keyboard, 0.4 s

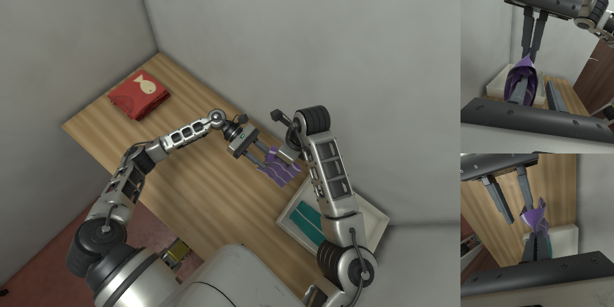R 212 583 205, 5 100 -5, 64 0 77, 3. L 164 622 210, 77 7 -64, -64 0 -77, 37. Base. Camera 1653, 7 94 35, 100 -8 0

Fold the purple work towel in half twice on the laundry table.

L> d2 f3
